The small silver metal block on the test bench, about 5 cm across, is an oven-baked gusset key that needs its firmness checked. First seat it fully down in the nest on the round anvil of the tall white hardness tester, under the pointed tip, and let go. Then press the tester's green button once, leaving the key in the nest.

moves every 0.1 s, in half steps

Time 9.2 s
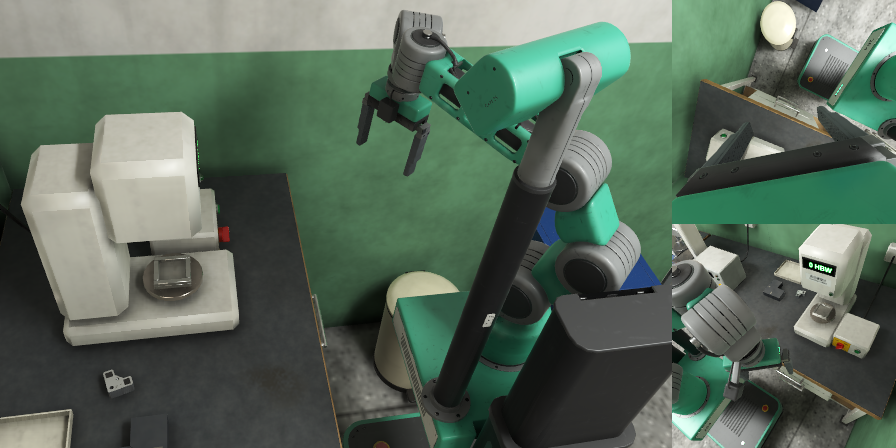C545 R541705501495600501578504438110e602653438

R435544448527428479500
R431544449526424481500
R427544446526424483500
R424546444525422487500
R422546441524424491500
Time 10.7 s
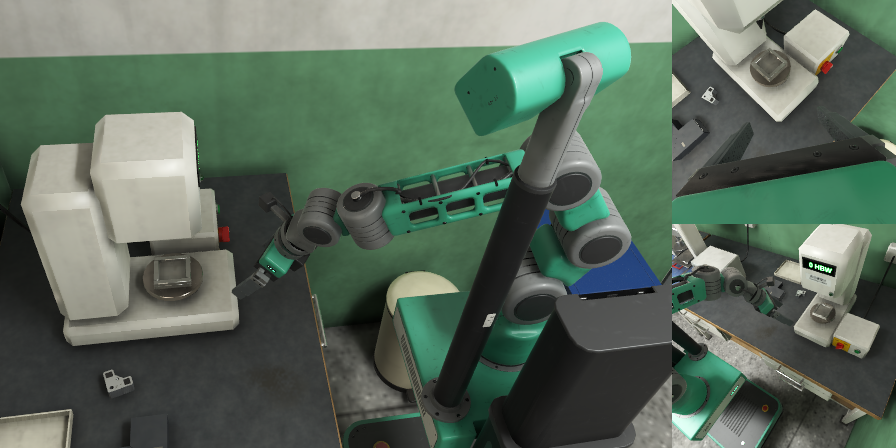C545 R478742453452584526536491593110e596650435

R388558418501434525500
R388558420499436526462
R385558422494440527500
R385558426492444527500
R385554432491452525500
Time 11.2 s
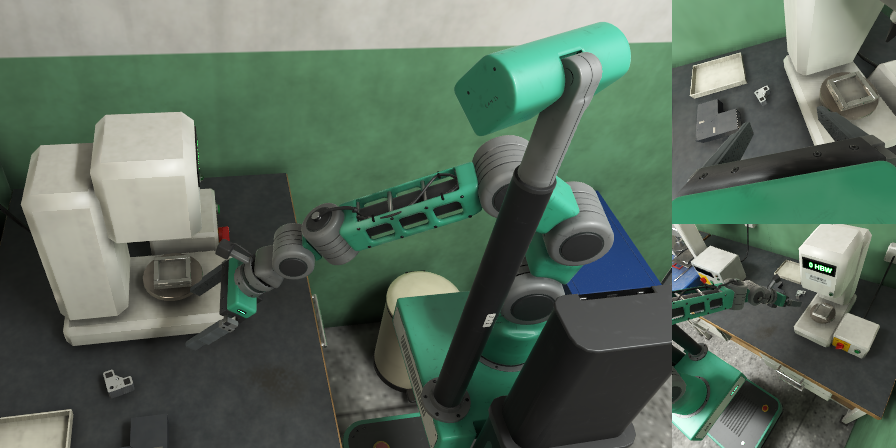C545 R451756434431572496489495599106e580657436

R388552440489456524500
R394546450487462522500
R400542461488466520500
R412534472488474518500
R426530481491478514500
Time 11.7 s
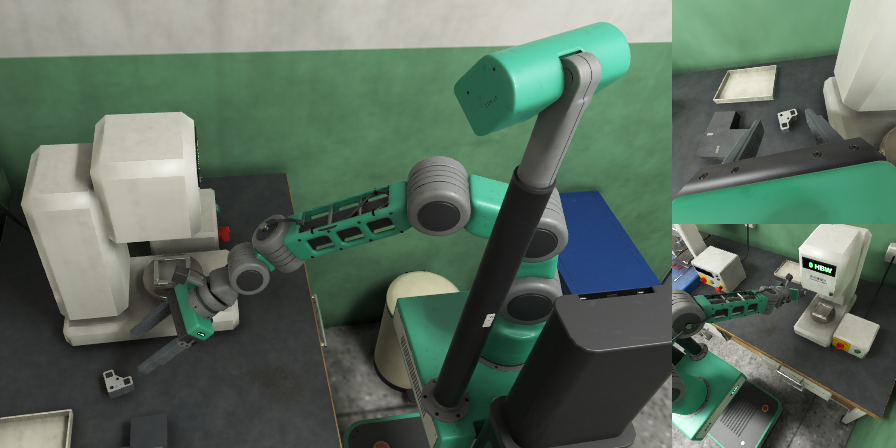C545 R427766422426560471462499593072e556673441

R445520491492486511500
R462512496494490507500
R479504502
Re499522506
R499500504
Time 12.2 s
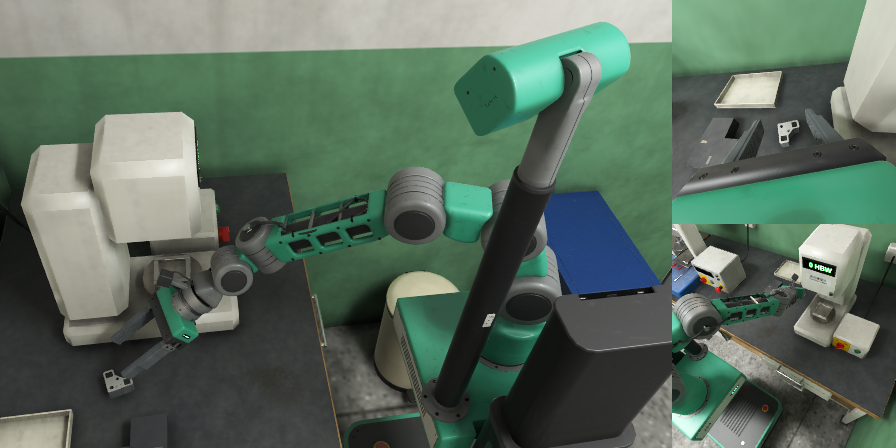C545 R421769421426556464457500590072e549681444

hold
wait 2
R500500500
R496508497
R491518496
R485534493
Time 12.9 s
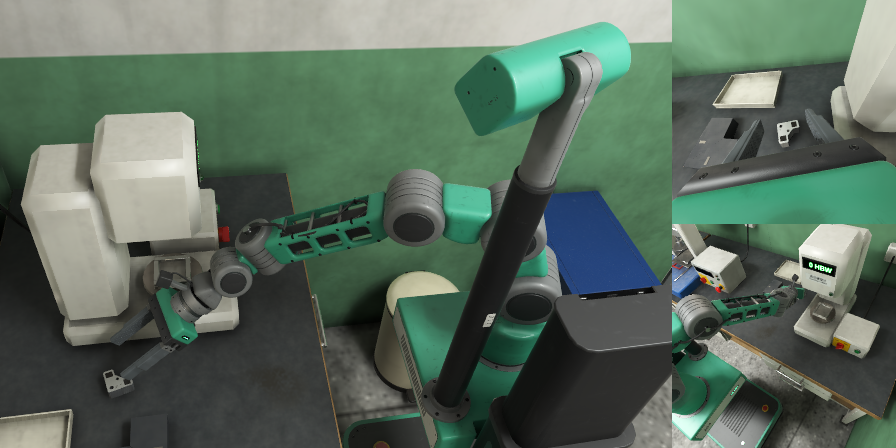C545 R420770421426556464457500590072e548683444

R479546492
R478550489500500502500
R477544491
R482536490
R484532491500500500464
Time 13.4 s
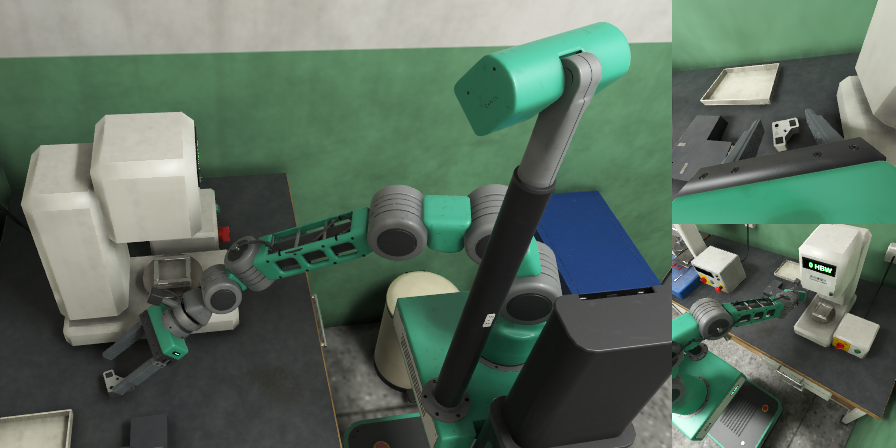C545 R415780419425556464457500590072e542692443

R487528493
R491524496
hold
R498504498
hold
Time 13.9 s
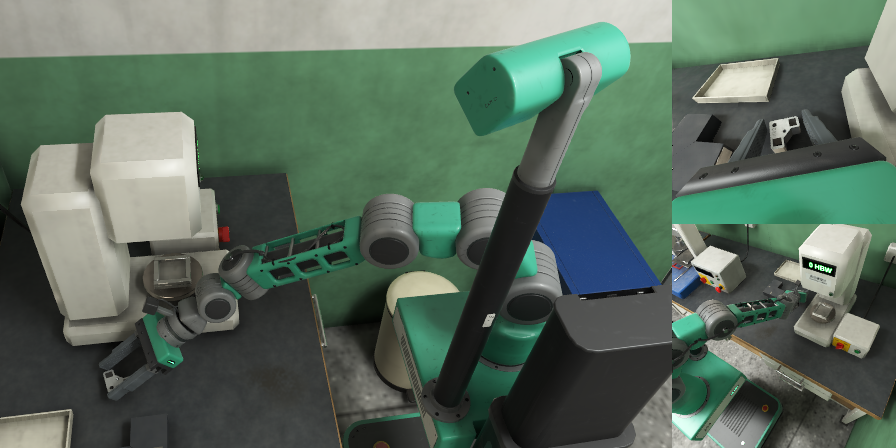C545 R413785418425556464457500590057e540696443

R500500500500500500460
R500500500500500500460
R500500500500500500490
R500500500500500500490
R500500500500500500490
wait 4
R505488503
R513472505
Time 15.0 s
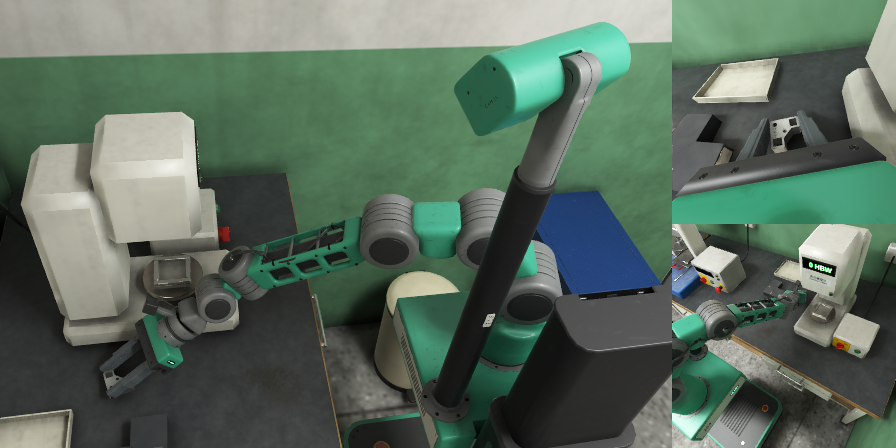C545 R413785418425556464457500590047e540696443

R526444511500502500500
R541422519500504500500
R557412532500504500500
R568412546500506500500e574418509
R575424564500508500500e581428514
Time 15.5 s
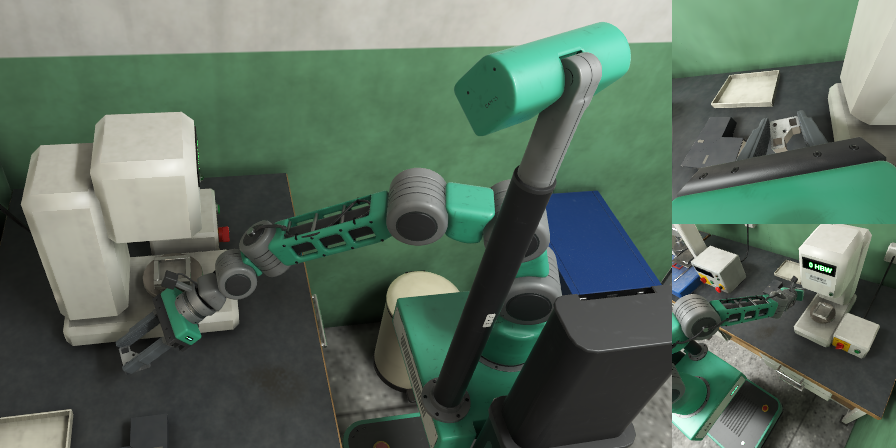C545 R423768424424556467460499591047e552680444

R580438577500510500500
R582456588500512498500
R581468594498514498500
R581474596498514498500
R580474598500514500500
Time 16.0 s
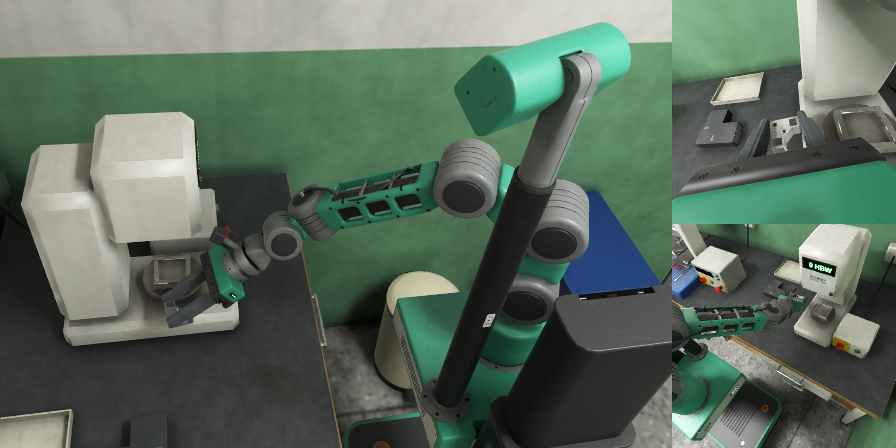C545 R442757444421556474469500595047e569667448

R577474601500514500500
R565474601500514500500
R528484593500514498500
R488494581500512498500
R450504557
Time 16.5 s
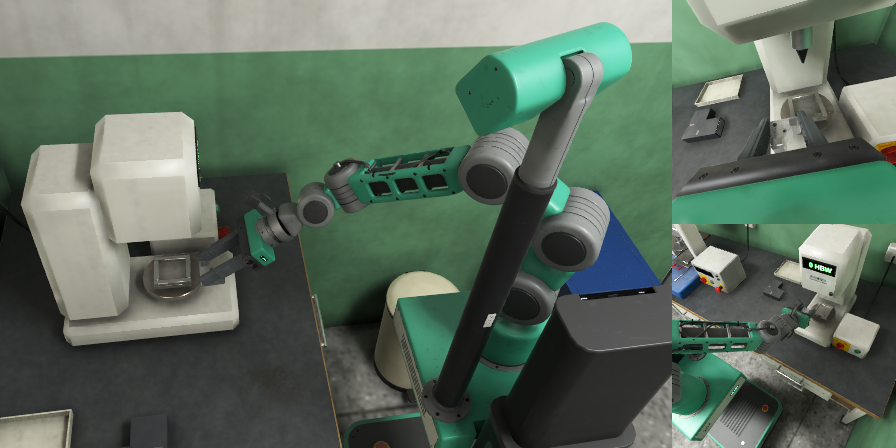C545 R453753465419556483479500598047e578663451

R427508538500506500500
R418512522
R417512516
R435510509502502502500
R454506507
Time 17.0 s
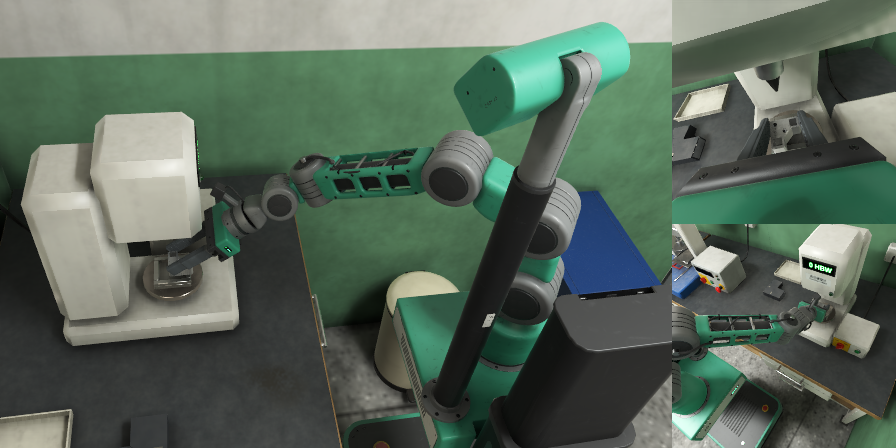C545 R435755472419556485482500598047e565671456

R475502503500502502500
hold
hold
hold
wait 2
R500502498
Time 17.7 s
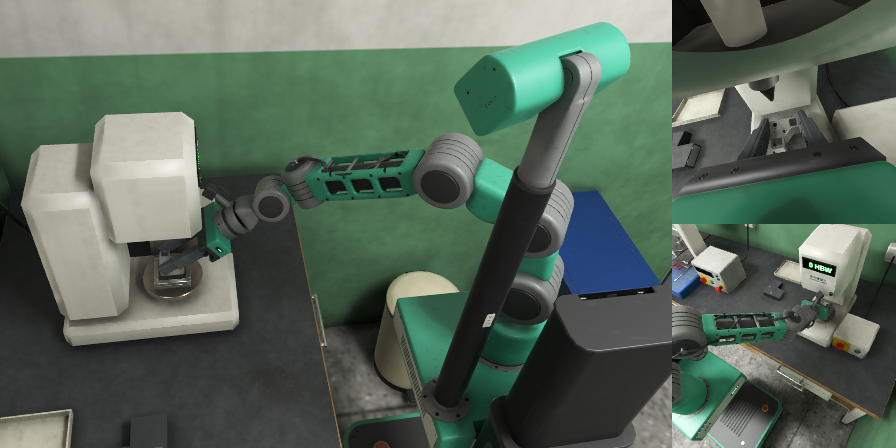C545 R432756472418556485483500598047e563672457

R499504496
R499510496
R500512500
R500514502
R500512502
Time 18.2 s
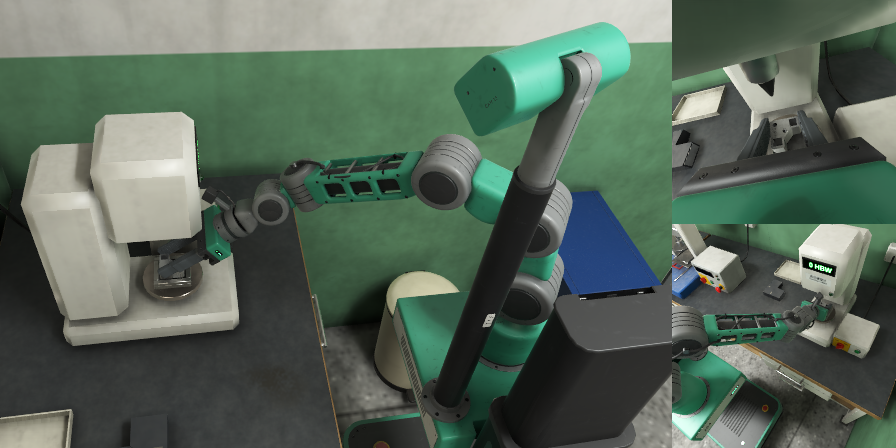C545 R432758472418556485483500598047e562673457

R500510500
R502506498500500500517
hold
R500502500
hold
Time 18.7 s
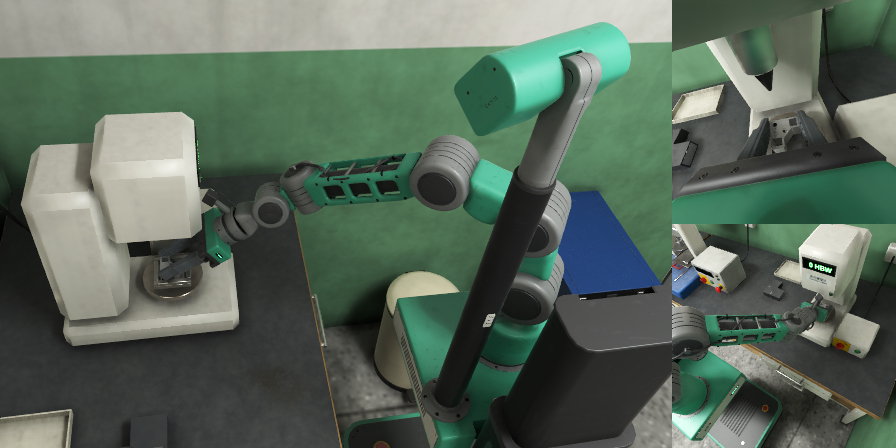C545 R432759472418556485483500598047e561674457

hold
hold
hold
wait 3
R514496503
R529490506500500500460
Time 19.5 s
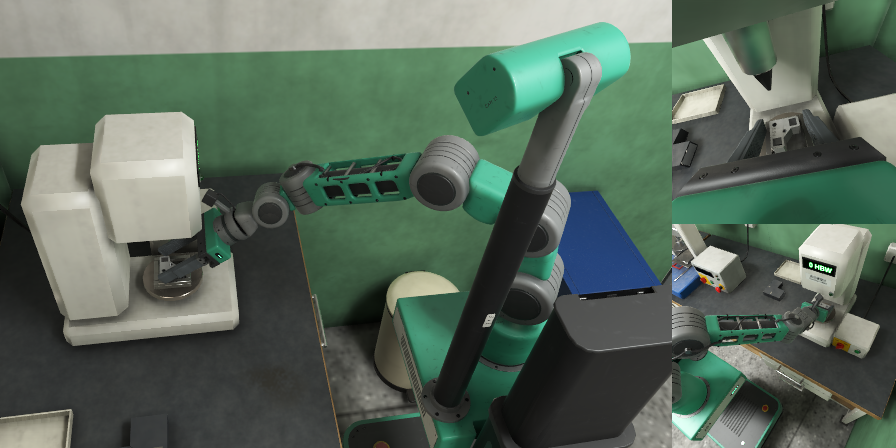C545 R432760472418556485483500598064e562674457

R559482510500500500460
R583474515500500500460
R606470521500500500460
R614470529500500498460
R611480547500500498460
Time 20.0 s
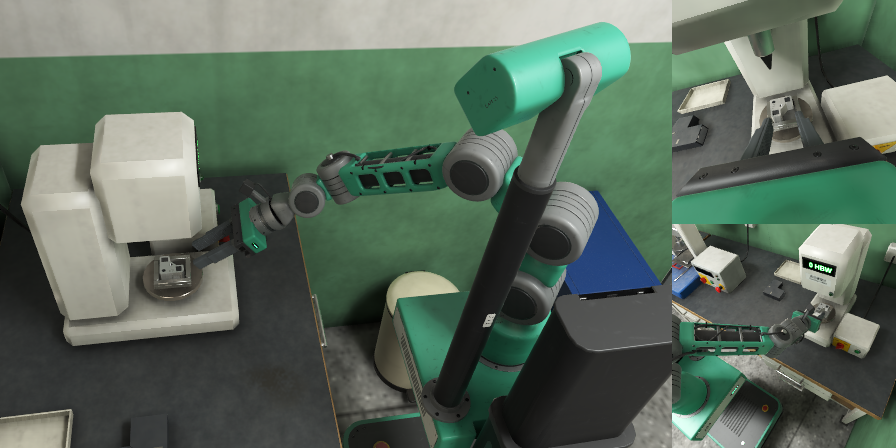C545 R452754476418556486483500599035e576665455

R599494567501500496465
R575514591
R554530607501498494500
R533542617500498492500
R523546619
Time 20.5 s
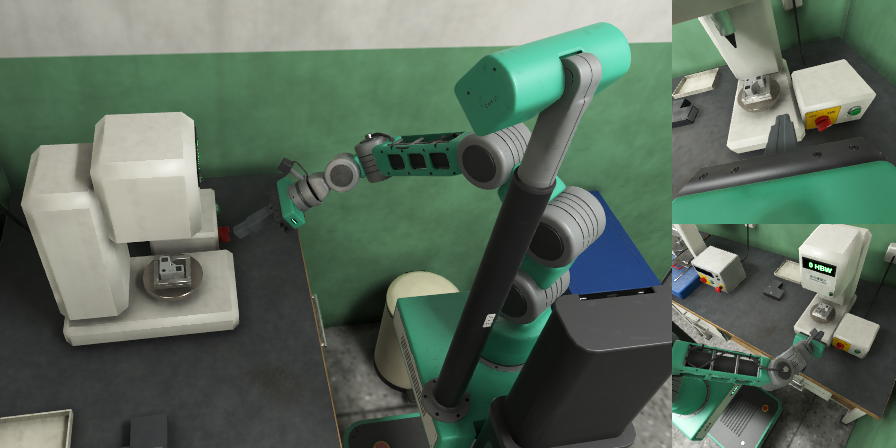C545 R469757497420559486482500598000e581666463

R517548618501500494500
R517550618501500494500
R515546617504502493500
R510548612501502494500
R493546595501502494500
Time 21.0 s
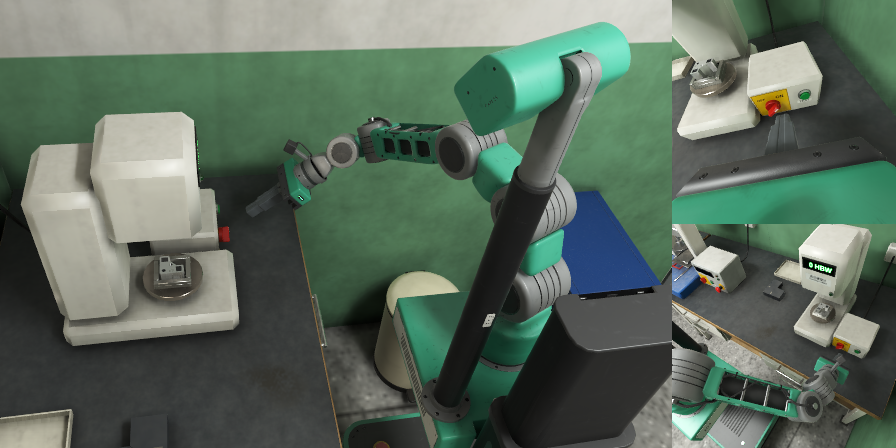C545 R473768524424563486482500598000e576678481

R472544570
R446536534502500498500
R433528507
R438520494
R451512492
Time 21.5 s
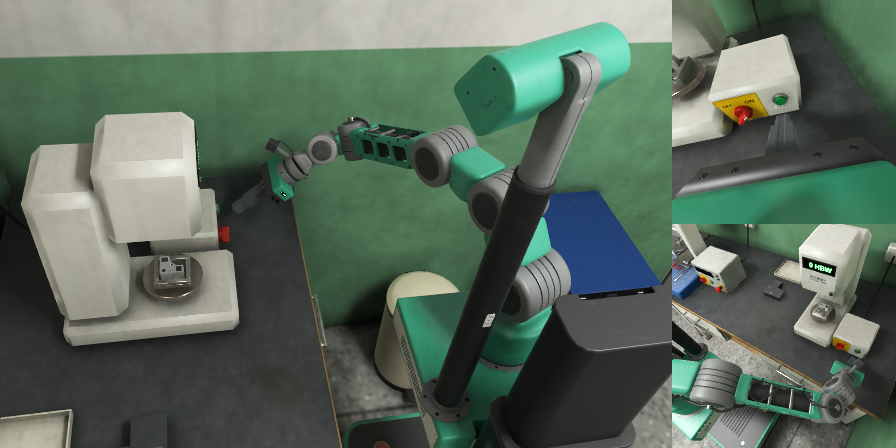C545 R462777533425564486482500598000e568691489

R467506493
R471500492
R477500493
R478500496
hold
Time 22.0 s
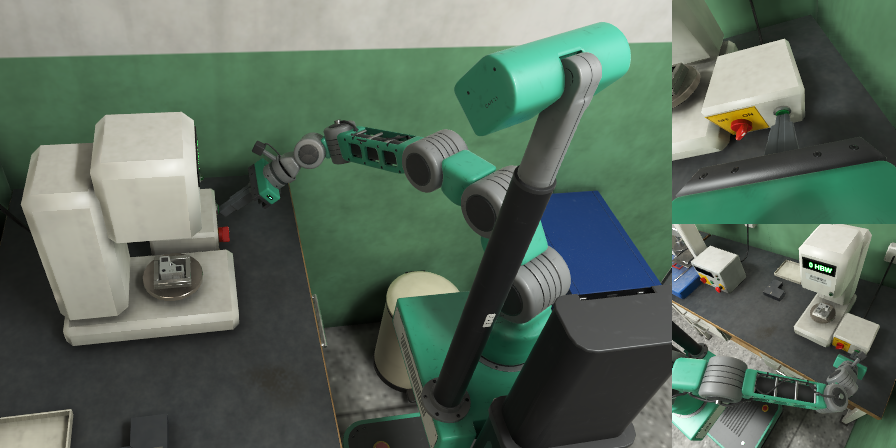C545 R455778532425564486482500598000e565693488

R492500498
hold
hold
R502500502
R513498505500500500540
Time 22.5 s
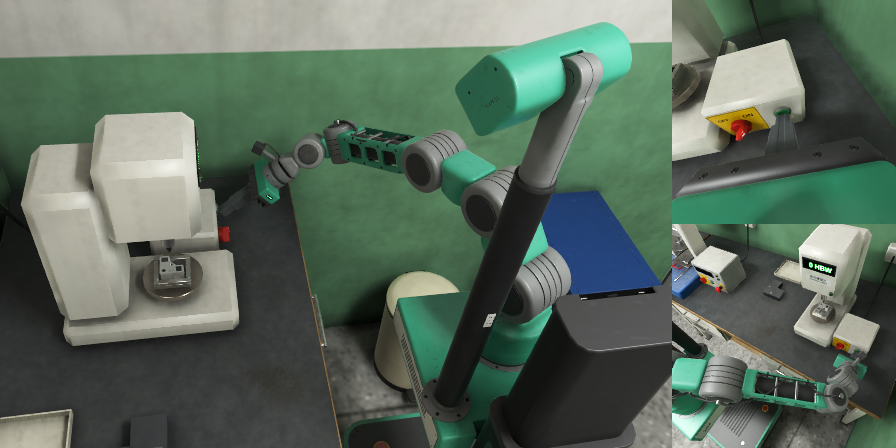C545 R455778532425564486482500598000e565693488

R535496507500500500540
R555490511500502500540
R569474512500502498540
R573458513501500496540
R569448512501498496540
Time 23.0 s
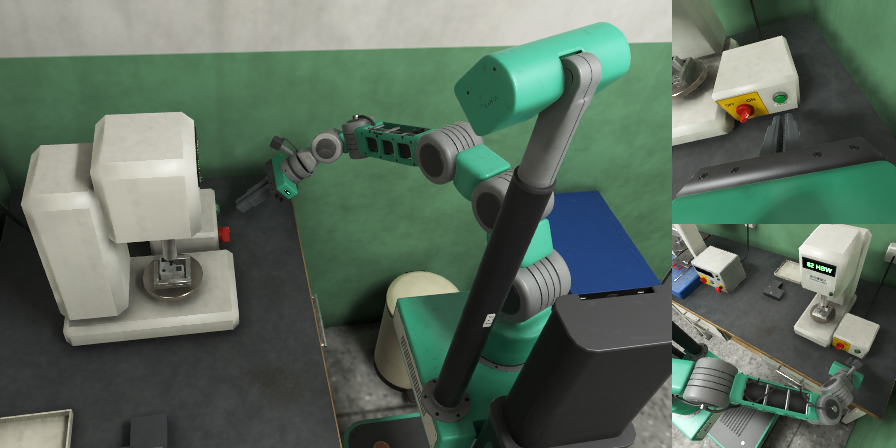C545 R467773534425565487483500599011e571686487

R559450510501498496540
R544462507499500496540
R528472504499500496540
R514488501498500498540
R504494503500498500540
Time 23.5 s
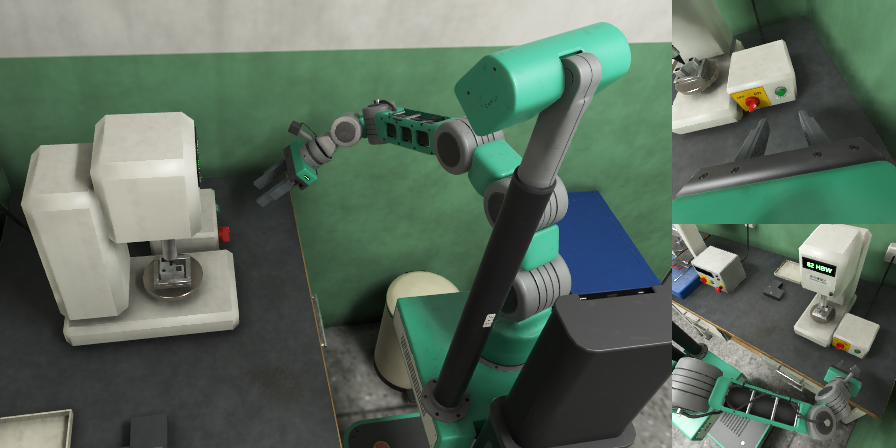C545 R477765535427567487483500599056e577679485

R500500500500500500540
R500500502500500500540
R500500500500500500536
hold
Re503508495
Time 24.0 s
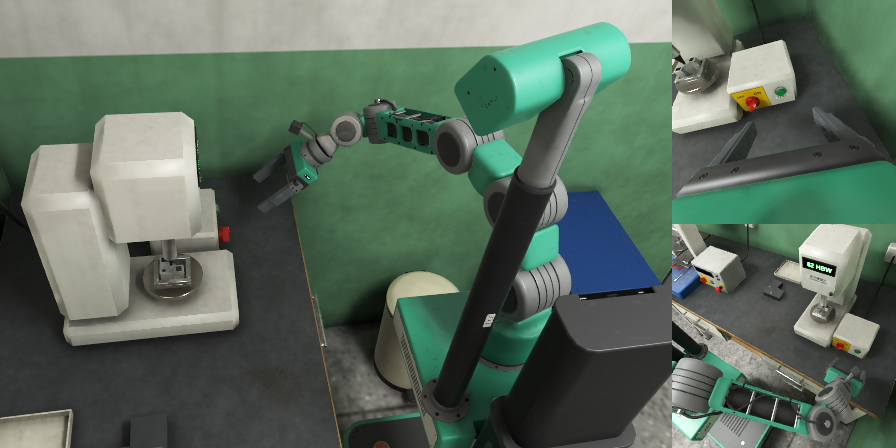C545 R477765536427567487483500598101e577679485

hold
hold
hold
hold
hold
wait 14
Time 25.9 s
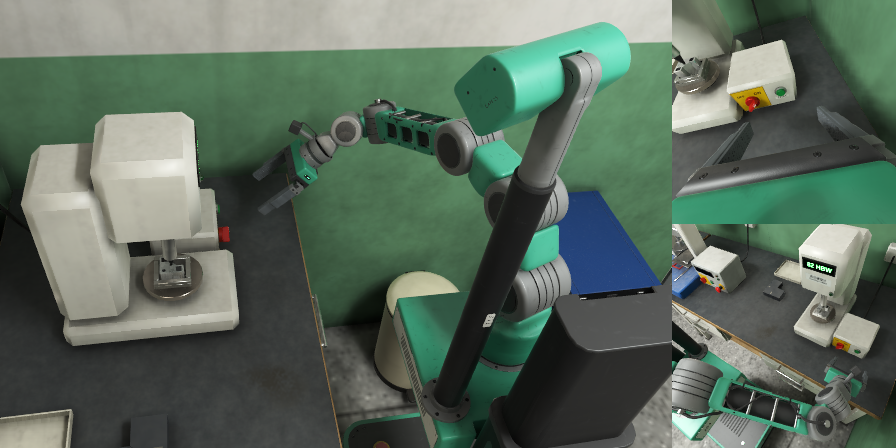C545 R477765536427567487483500598110e577680485

hold
hold
hold
hold
hold
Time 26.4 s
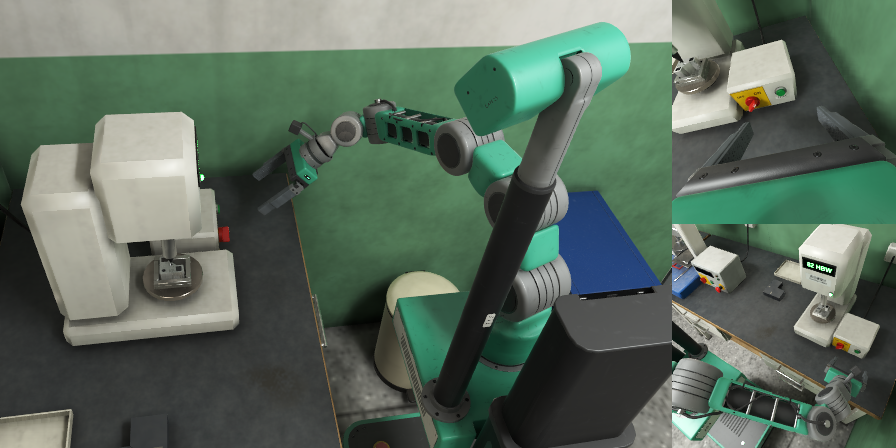C545 R477765536427567487483500598110e577680485

hold
hold
hold
hold
hold
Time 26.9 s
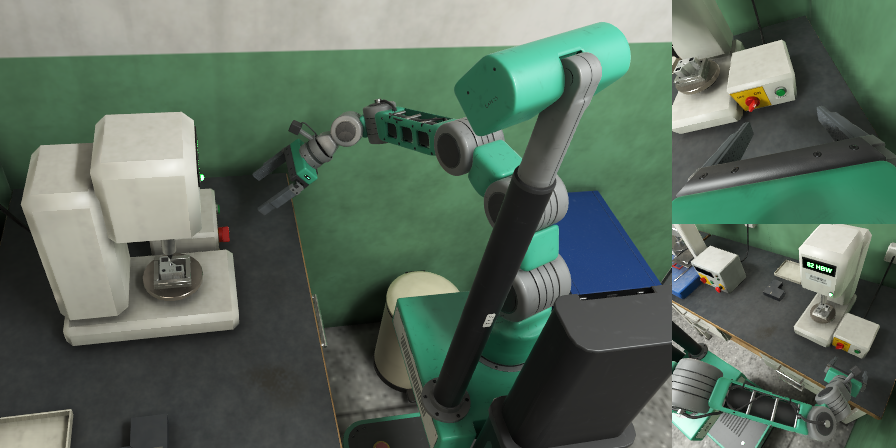C545 R477765536427567487483500598110e577680485

hold
hold
hold
hold
hold
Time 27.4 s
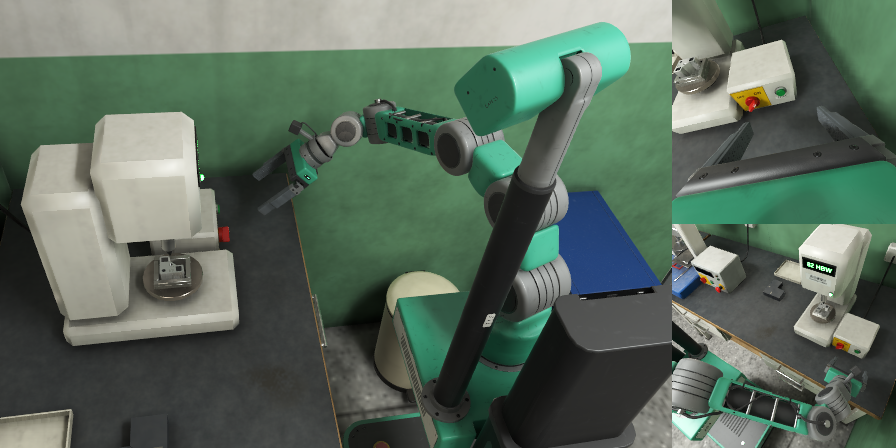C545 R477765536427567487483500598110e577680485

hold
hold
hold
hold
hold
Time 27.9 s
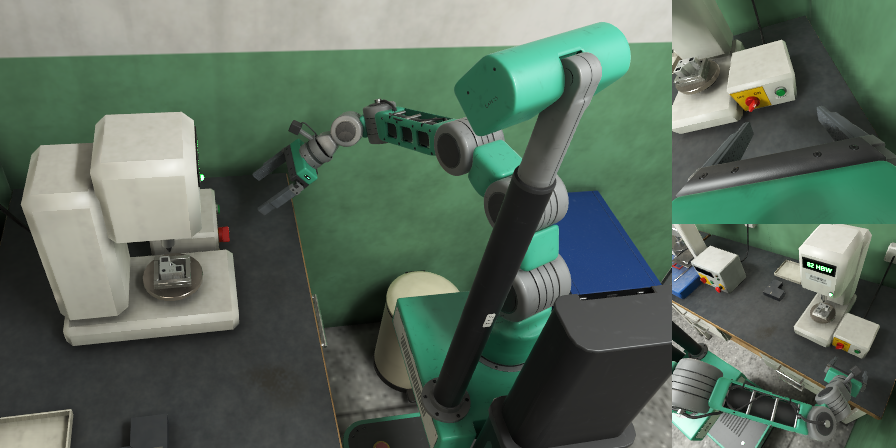C545 R477765536427567487483500598110e577680485

hold
hold
hold
hold
hold
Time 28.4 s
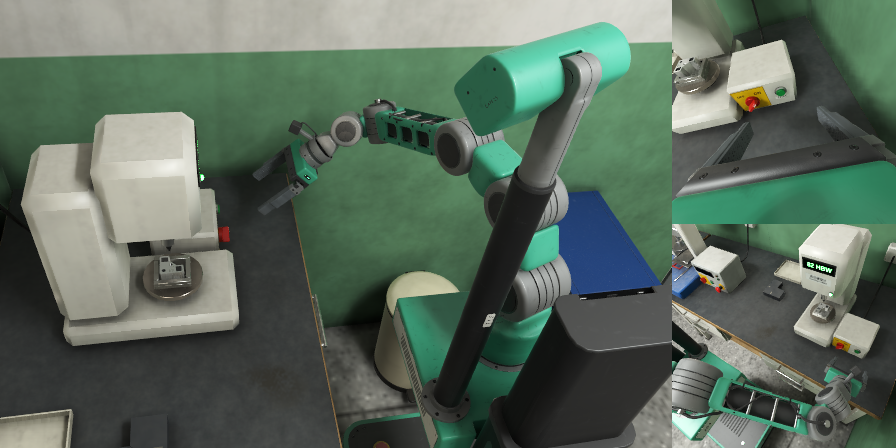C545 R477765536427567487483500598110e577680485

done
